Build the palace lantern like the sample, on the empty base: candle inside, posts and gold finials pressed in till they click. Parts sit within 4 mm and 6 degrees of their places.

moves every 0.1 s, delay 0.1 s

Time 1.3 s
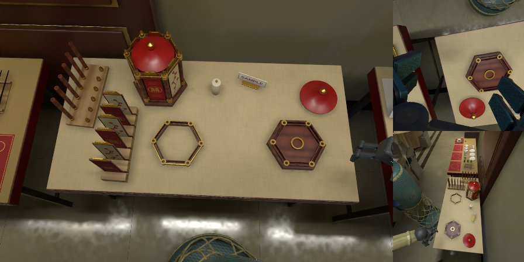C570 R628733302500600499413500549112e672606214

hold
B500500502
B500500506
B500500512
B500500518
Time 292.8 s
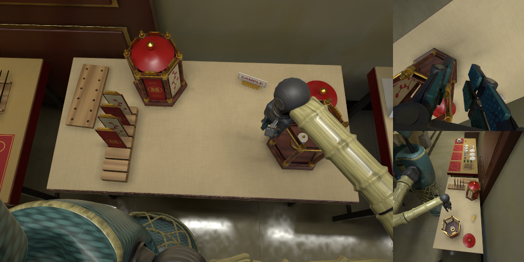C570 R546735333502600499440501580028e615671233

R442502502500510502500
R439501503500510501500
R435499503500509501500
R435499503500509501500e486489556
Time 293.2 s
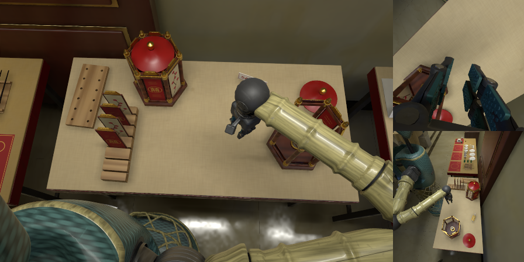C570 R524735334501600500451501587028e612665254

R436500503500510501500e482491559
R437501503500510501500e478489562
R439501503500510501500e473489563
R438500503500509501500e470491562
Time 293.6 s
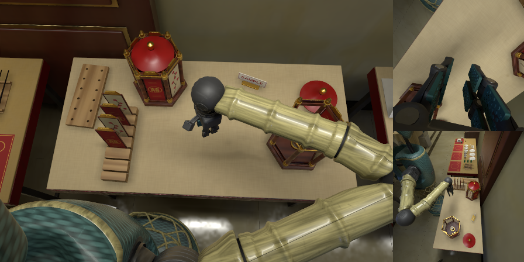C570 R497735335501600500464501593028e602660281

R436500503500509501500e465491562
R436500503500510501500e460493562
R437501503500510501500
R437501503500509501500
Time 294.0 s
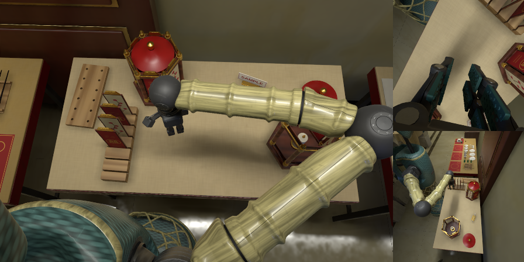C570 R467735336501600500480501598028e585656308

R437500503500509501500e447495554
R437500503500510501500e447496549
R437500503500510501500e443498546
R437500503500510501500e442499542
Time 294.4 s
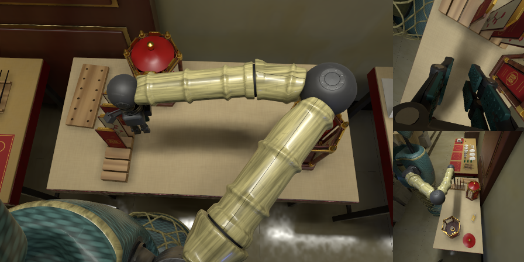C570 R440735337501600499494501600028e560654330

R437500503501510501500e440499538
R441505503501509501500e444501532
R448512503500508501500e450506526
R463518502500505501500e463513519
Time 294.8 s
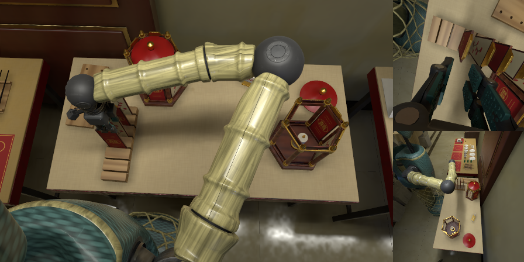C570 R417739338501600500507500600028e536654344

R481520502500503501500e480514511
R494516501
R500508500
hold
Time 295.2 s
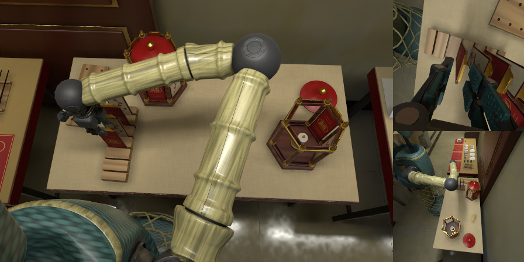C570 R414744338501600500508500600028e530658347

hold
hold
hold
hold
R501500500
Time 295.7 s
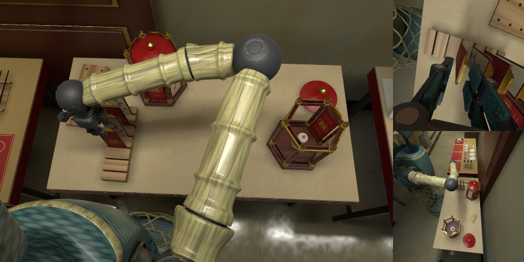C570 R414744338500600500508500600028e530659347

R502501500
hold
hold
hold
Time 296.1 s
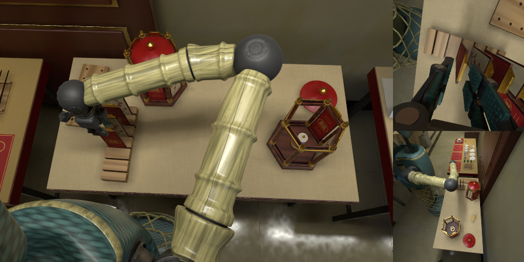C570 R415744338500600500508500600028e531659347

R499509500
R499517501
R500519501
R500516500
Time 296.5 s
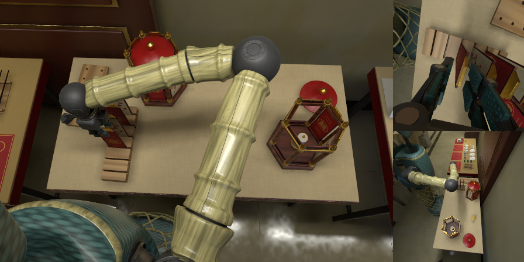C570 R414750338500600500508500600028e530662348

R500509500
hold
R500500500
hold
R500500500500500500472
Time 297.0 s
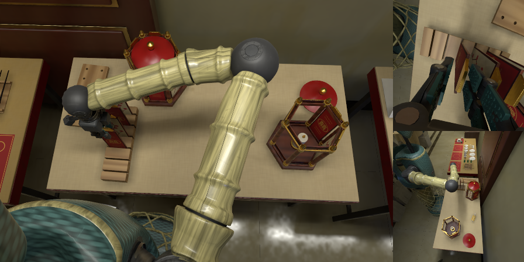C570 R415752338500600500508500600028e530663348

hold
hold
hold
hold
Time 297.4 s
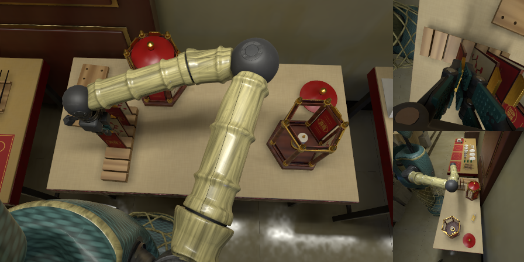C570 R415752338500600500508500600004e530663348

hold
R499498499
R499488499
R500476500e504488497
R500467500e505484496
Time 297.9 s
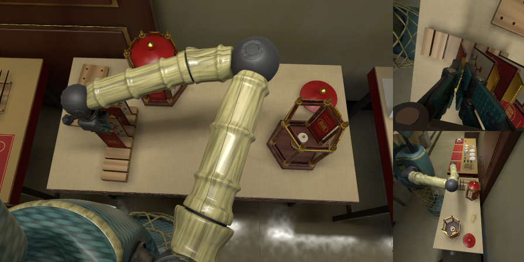C570 R414747338500600500508500600004e531660347

R501460499e505477494
R502450500e507471492
R504442499e509467489
R507437499500500500500e512465486
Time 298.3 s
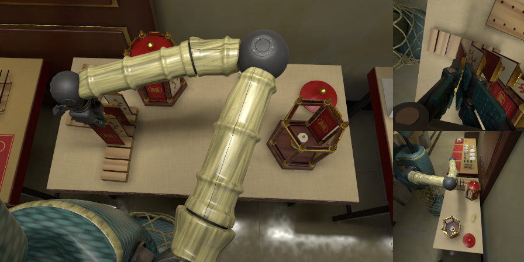C570 R416723338500600500508500600004e534648344

R511437498e515465483
R516437498e519468481
R522439498e524472478
R530444498e531477474
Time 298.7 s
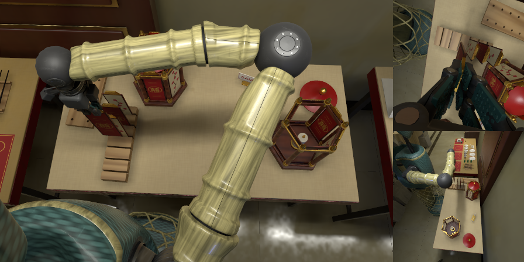C570 R422699337500600500508500600004e542635335

R538451496e537483471
R548460495
R556471495
R561483495e554507459
